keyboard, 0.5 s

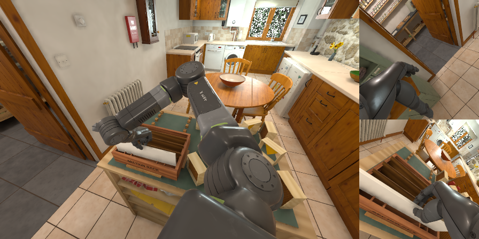R -171 462 394, 7 100 1, 32 -3 95, 4, tips 15 36 124, 24 54 126, 7 55 126, -10 41 58, -21 39 55. L -623 93 -195, 1 100 0, 84 0 -54, 96, tips 15 12 123, 21 -106 124, 4 -106 125, -13 -107 122, -28 -104 102. Base. Head -57 38. Camera 623, 0 62 79, 100 0 0

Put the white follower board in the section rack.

R> d1 f34 s4 i1 e1 j1 x4
